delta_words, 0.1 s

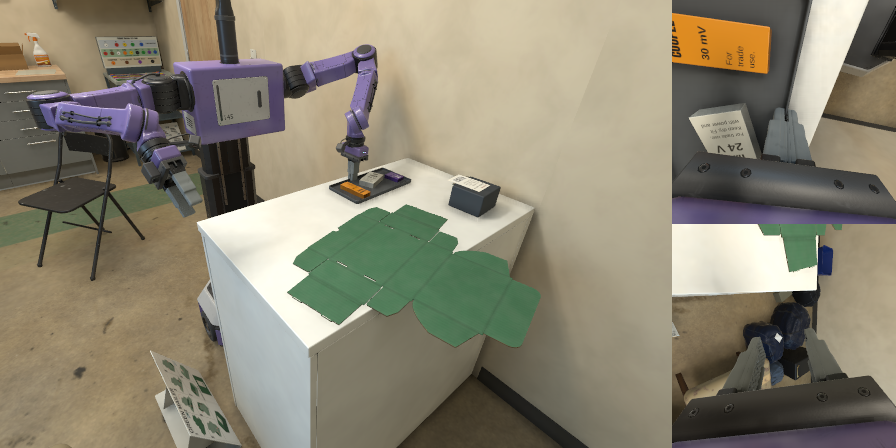R -304 372 666, 57 68 -46, 53 -73 -43, 50. L 82 524 1197, -1 100 -1, -66 0 75, 3. Base. Camera 1442, 2 52 85, 100 -4 0

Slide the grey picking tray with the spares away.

R right 0 tipaway 0 L right 40 away 33 tipaway 0 close 3 B500500500
